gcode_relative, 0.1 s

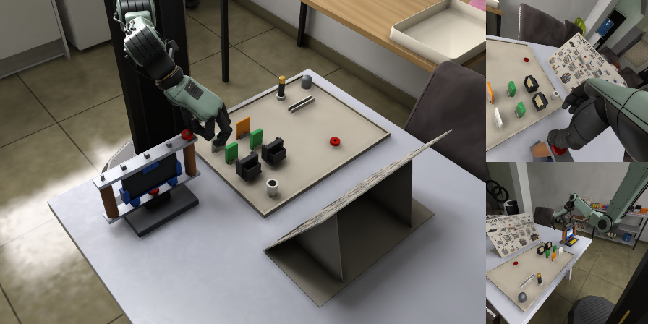R 548 211 956, -1 -1 -100, 40 92 -1, 56, tips 32 16 149, 31 91 150, 8 91 150, -13 48 79. Base. Camera 1455 264 1778, -70 3 -71, 4 100 1

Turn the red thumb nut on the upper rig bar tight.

G91 G1 X4.4 Y3.6 Z-0.3 A0.0 B0.0 C0.0 S43.7
M100 (thumb) -1.5 1.2 -0.2
